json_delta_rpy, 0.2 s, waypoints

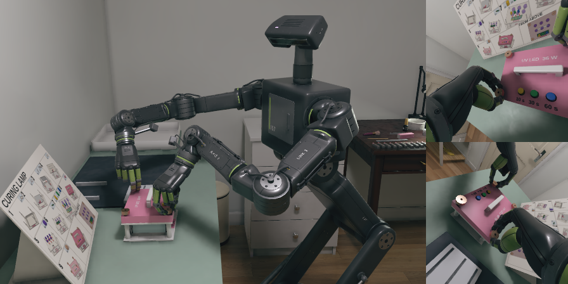R 579 -115 106, 0 0 -100, 10 100 0, 16, tips 14 31 124, 23 62 125, 7 62 124, -9 40 59, -21 40 53. L 521 82 105, 0 1 -100, -95 -31 -1, 15, tips 14 -31 124, 24 -61 125, 5 -62 125, -9 -40 59, -21 -39 53. Base. Camera 782 1142 661, -34 -89 -31, -93 36 -2

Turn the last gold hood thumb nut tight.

{"right": {"position": {"x": 0.4, "y": 0.6, "z": 1.0}, "rotation": {"roll": 0.2, "pitch": -0.1, "yaw": -7.7}, "grip": 0.01, "thumb": {"thumb_x": 4.3, "thumb_y": 26.1, "thumb_z": -10.3}, "index": {"index_x": -1.8, "index_y": -13.5, "index_z": -4.7}, "middle": {"middle_x": -0.6, "middle_y": -10.2, "middle_z": -4.4}, "ring": {"ring_x": -0.1, "ring_y": 0.1, "ring_z": -0.4}, "little": {"little_x": 0.4, "little_y": 0.1, "little_z": -0.5}}, "left": {"position": {"x": 0.9, "y": 0.7, "z": 0.8}, "rotation": {"roll": -0.5, "pitch": 0.0, "yaw": -0.3}, "grip": 0.00, "thumb": {"thumb_x": 3.5, "thumb_y": -23.5, "thumb_z": -8.5}, "index": {"index_x": -2.3, "index_y": 12.5, "index_z": -4.6}, "middle": {"middle_x": 1.0, "middle_y": 9.5, "middle_z": -4.0}, "ring": {"ring_x": -0.6, "ring_y": -0.5, "ring_z": -2.1}, "little": {"little_x": 0.2, "little_y": -0.5, "little_z": -1.1}}, "base": {"forward": 0.1, "left": 0.0, "turn_left": 0.0}}
